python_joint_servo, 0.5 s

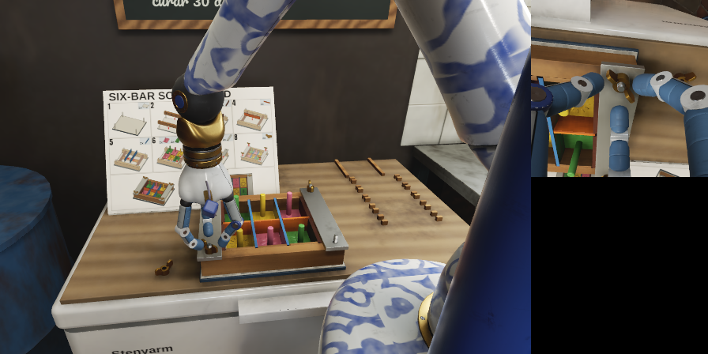R joints -59 28 -9 112 6 41 -21, 326 336 955, 0 0 -100, 40 92 1, 29, tips 0 -24 147, 19 11 146, -19 11 147. Torso joints 585. Base. Camera -184 301 1336, 88 -11 -46, -12 -99 1
arm.servo_j([-1.032, 0.484, -0.159, 1.951, 0.112, 0.710, -0.358])
arm.gripper.move(0.029)
arm.move_thumb(0.000, -0.024, 0.147)
arm.move_index(0.019, 0.011, 0.146)
arm.move_middle(-0.019, 0.011, 0.147)
torso.move(0.585)
base.move(0.000, 0.000, 0.000)

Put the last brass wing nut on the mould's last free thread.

arm.servo_j([-1.079, 0.528, -0.183, 1.809, 0.123, 0.808, -0.194])
arm.gripper.move(0.031)
arm.move_thumb(0.000, -0.023, 0.147)
arm.move_index(0.021, 0.012, 0.146)
arm.move_middle(-0.020, 0.011, 0.147)
